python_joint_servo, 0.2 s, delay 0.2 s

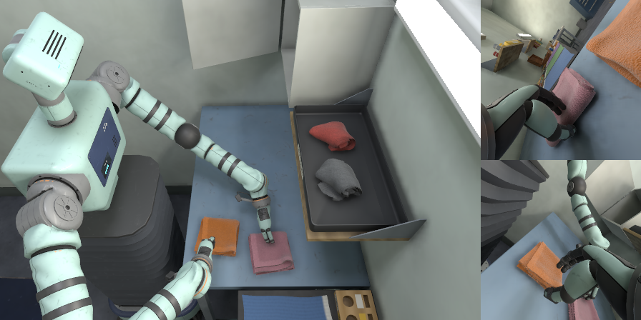R joints 33 71 -62 116 111 -34 -46, 340 -177 102, 4 20 -98, 18 96 21, 40, tips 13 13 104, 17 65 105, 4 66 105. L joints 48 1 -34 41 83 -49 -62, 538 -72 19, 24 -17 -96, -14 97 -21, 31, tips 13 -18 104, 17 -61 106, 3 -61 106. Torso joints 336. Base. Camera 468 -588 1072, -2 63 -77, 100 1 -2
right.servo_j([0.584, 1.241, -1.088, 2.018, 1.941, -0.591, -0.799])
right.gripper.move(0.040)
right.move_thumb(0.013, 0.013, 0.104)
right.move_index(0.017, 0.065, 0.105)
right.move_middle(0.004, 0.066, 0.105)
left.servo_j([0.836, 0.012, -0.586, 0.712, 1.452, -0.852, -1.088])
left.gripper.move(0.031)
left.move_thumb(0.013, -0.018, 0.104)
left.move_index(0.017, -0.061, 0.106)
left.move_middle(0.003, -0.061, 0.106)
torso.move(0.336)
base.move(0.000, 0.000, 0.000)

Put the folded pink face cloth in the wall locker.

right.servo_j([0.586, 1.240, -1.089, 2.017, 1.941, -0.591, -0.797])
right.move_index(0.018, 0.065, 0.105)
left.servo_j([0.818, -0.006, -0.522, 0.672, 1.541, -0.835, -1.239])
left.gripper.move(0.015)
left.move_thumb(0.013, -0.025, 0.105)
left.move_index(0.017, -0.051, 0.105)
left.move_middle(0.003, -0.052, 0.105)
